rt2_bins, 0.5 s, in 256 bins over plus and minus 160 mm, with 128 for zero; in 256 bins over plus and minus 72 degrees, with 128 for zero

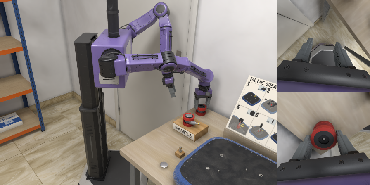R 584 25 54, 0 1 -100, -96 -28 -1, 62. L 406 106 95, 30 -3 -95, -8 -100 1, 55. Base. Camera 324 -1366 883, -9 88 -47, 100 10 0

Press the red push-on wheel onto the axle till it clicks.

0 128 128 122 128 128 128 112 128 128 128 128 128 128 107 128 128 128
